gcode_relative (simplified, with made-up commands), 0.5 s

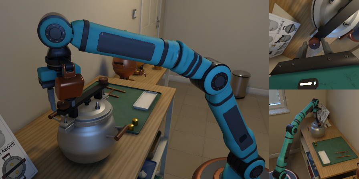R 768 470 268, 0 0 -100, -66 -75 0, 47. Camera 414 994 601, 22 -88 -42, -97 -26 4

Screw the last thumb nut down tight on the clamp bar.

G91 G1 X-0.6 Y-0.2 Z-0.3 A0.0 B0.0 C-16.9 S1.4
